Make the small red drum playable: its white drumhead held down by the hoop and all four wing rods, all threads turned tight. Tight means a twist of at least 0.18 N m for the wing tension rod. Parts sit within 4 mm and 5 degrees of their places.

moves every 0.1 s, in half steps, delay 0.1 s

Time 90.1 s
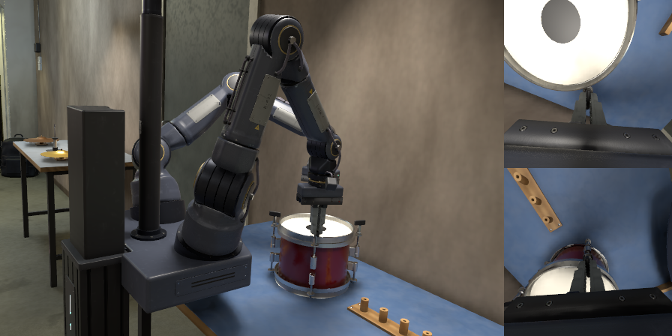C511 R549595526500600500401500489006e512475493 L559595587500600500423500563006e488507604

R496500501500614500500e469500551 L497500500497612500500
R496500501500604500540e457504574 L497500500500604500540
R499500501500564500500 L497500500500566500500
hold
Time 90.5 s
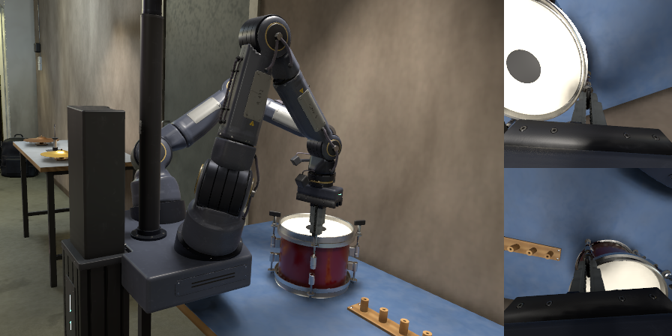C511 R549595527500600501425499566006e505475504 L559595587500600500494500600006e488510609

L497500500
L499500499500500500500
hold
hold
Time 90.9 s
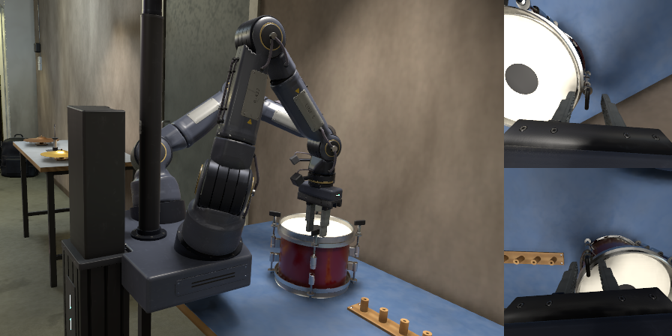C511 R549595527500600500432500573046e504475506 L559595587500600500504500600046e488511610

hold
L497498500
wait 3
R497498500500454500500e498502504 L499498499500454500500
R497498500500408500500 L499498499500406500500
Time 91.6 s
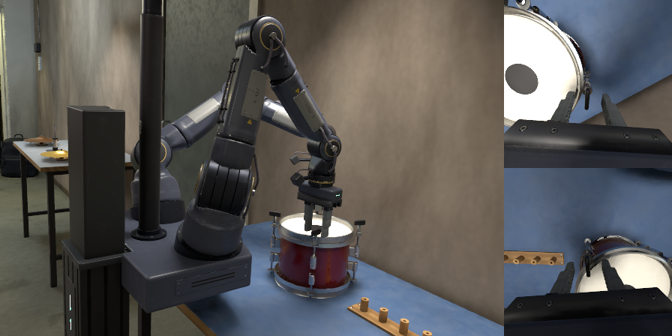C511 R549595527500600500429500570046e503475506 L559595587500600500500500600046e488511609

R497498500500390500500 L497498500500390500500
R499498499500390500500e532498453 L497498500500390500500
R499498499500390500500 L499498499501390499500
R499498499501388499500 L499498499501388499500
